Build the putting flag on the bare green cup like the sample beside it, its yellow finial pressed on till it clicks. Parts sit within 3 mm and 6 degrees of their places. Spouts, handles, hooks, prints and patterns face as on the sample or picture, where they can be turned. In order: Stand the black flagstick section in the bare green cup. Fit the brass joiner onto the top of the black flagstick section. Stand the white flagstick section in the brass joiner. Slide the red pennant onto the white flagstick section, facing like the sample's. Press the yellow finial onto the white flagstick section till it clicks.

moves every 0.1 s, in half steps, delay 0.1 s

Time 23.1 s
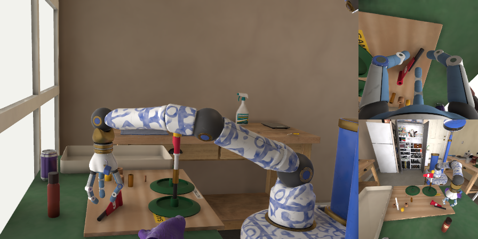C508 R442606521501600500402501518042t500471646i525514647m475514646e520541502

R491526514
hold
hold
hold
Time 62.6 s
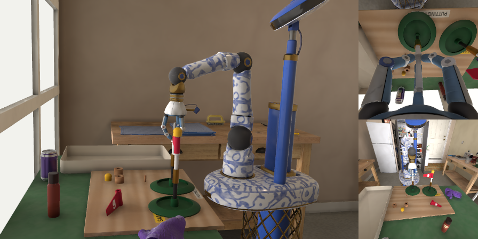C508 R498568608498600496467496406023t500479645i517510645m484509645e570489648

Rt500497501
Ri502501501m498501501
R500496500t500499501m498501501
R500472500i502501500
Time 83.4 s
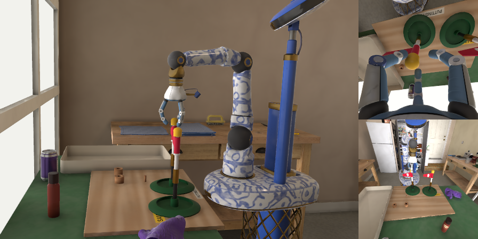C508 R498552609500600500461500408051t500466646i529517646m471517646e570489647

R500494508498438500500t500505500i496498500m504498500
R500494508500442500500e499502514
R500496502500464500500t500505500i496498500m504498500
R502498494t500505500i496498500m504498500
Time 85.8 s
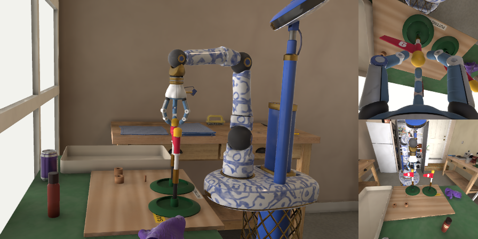C508 R498551607500600500505500400046t500469646i527515646m473516646e569489647

Rt500499500i501501500
Rt500499500i501501500m499500500
R500496500
R502476502500500502500
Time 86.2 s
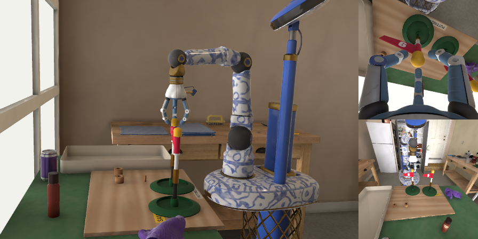C508 R498550607500600500505500400049t500467646i528516646m472516646e569489647

R506456504496500506500t500497500i503502500m497502500
R518452507489500522500t500491500i508504500m492505500
R530456513483498541500t500486500i512507500m488507500
R539460519480498549500t500487500i511507500m488507500
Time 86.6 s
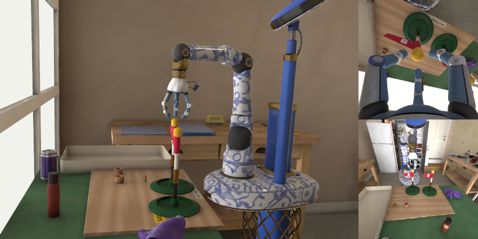C508 R500543608492600496505496400055t500464646i531518647m469518646e573490655

R541462519478500549500i508505500
R541466517478500549500
R543470518480500547500e573566591
R541476517485500535500
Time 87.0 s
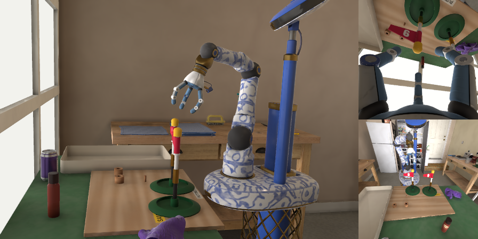C508 R507535611456588481510483402080t500452646i541524647m458524646e589500680

R533484515491500520500
R518492507496500508500
hold
R500500500
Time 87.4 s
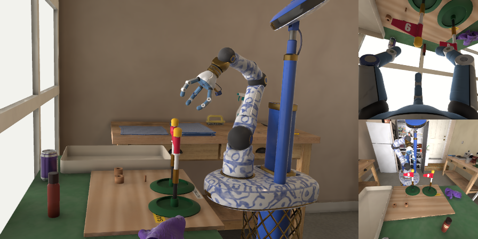C508 R514530614441576474513477403081t500451646i542525647m458524646e599510690

hold
hold
hold
hold
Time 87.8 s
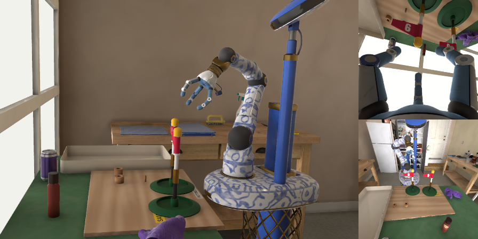C508 R514530615441577474513477403081t500451646i542525647m458524646e599510690

hold
hold
hold
hold
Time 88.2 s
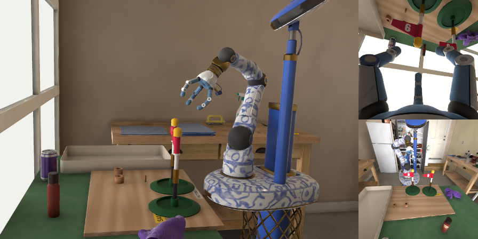C508 R514530614441577474513477403081t500451646i542525647m458524646e599510690

hold
hold
hold
hold
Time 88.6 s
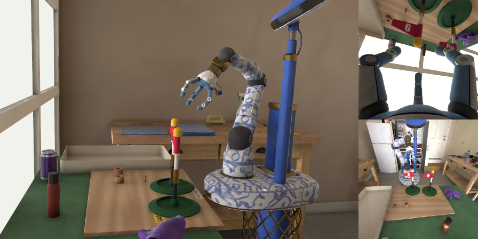C508 R514530614441577474513477403081t500451646i542525647m458524646e599510690

done
